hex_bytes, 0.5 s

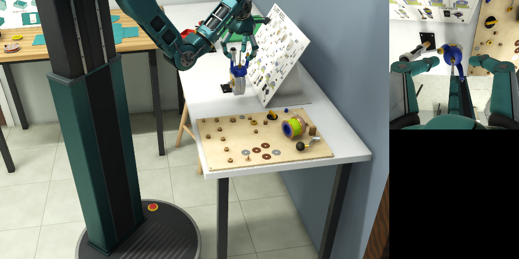R 149 672 1430, -1 100 0, -33 -1 -95, 66, tips 0 -41 148, 36 21 148, -36 21 148. Base. Camera 883, -2 57 82, 100 3 0

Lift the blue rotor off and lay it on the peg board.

7F77EBA8E8038158058DA800800800800800800800800800800800800
